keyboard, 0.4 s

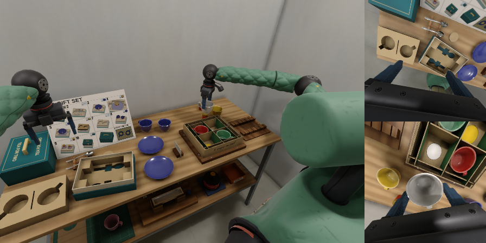R 168 590 1008, 0 100 1, -48 0 -88, 83. L -462 459 526, 0 100 0, 85 0 52, 110. Base. Camera 755, 1 59 81, 100 -2 0

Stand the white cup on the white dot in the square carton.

R> d18 s33 e33 x10
